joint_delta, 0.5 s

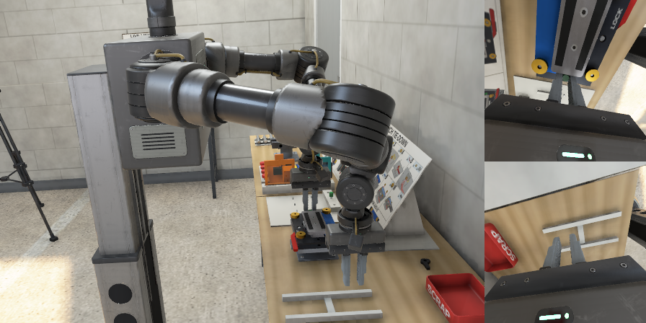R joints 87 39 -115 113 -65 -12 71, 440 -277 97, 0 0 -100, -100 0 0, 18. L joints 86 13 -117 110 -65 -13 -84, 407 110 83, -2 0 -100, -100 0 2, 13. Torso joints 854. Base. Camera 232 -1069 637, -1 95 -32, 100 -1 -6

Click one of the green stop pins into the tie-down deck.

R499500500499501500499500 L500500500499500500499515 B500500500
